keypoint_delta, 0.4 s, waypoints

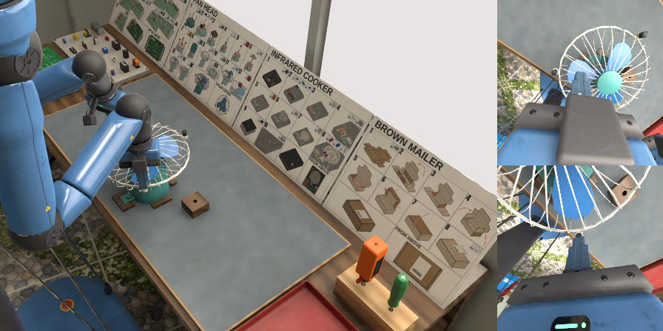R -230 947 907, 0 100 -2, 99 1 14, 0. L -313 898 1075, 13 96 26, 91 -1 -41, 0. Base. Camera 1131, 2 70 72, 100 -3 0

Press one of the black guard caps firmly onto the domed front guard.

R500500500495500499504500501 L498503500546490470565490490 B500500500
